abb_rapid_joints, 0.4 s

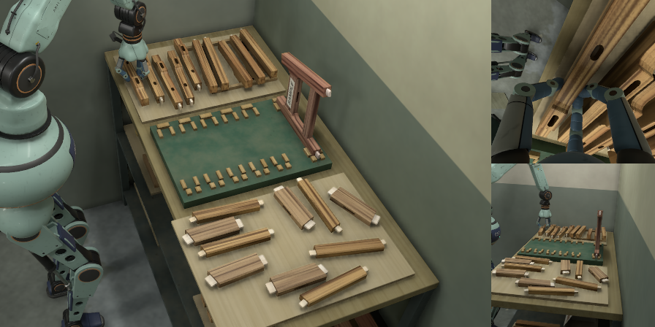R joints -34 38 115 -7 23 41, 355 253 33, 0 0 -100, 100 0 0, 17, tips 0 -24 146, 6 11 141, -5 12 140. Torso joints 308. Base. Camera -10 -1339 1315, 31 62 -72, 92 -39 7
MoveAbsJ [-34.1,37.6,115.5,-7.5,22.7,40.9], vmax, fine, tool0;
g_MoveTo 17.2;
Set_thumb [0.0,-24.1,146.0];
Set_index [6.3,11.5,140.6];
Set_middle [-5.1,11.6,140.5];
Set_torso [307.9];
Set_base [0.0,0.0,0.0];

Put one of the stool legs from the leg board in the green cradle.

MoveAbsJ [-34.1,35.1,116.0,-6.9,24.5,40.5], vmax, fine, tool0;
g_MoveTo 2.4;
Set_thumb [0.0,7.7,127.5];
Set_index [-6.2,-12.2,126.6];
Set_middle [5.0,-12.7,127.7];
Set_base [-0.2,0.0,0.0];
